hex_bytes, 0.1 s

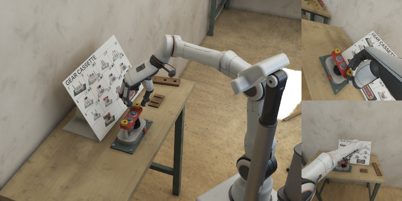R -66 1115 1403, -5 100 0, -99 -5 -16, 32, tips 22 40 176, 33 93 178, 9 93 178, -14 57 94, -30 56 84. Base. Camera 1246, 0 62 79, 100 1 0

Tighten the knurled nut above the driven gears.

800800800800800800C9B7FF8208018007DA8008007D9800800800800800800800800800800
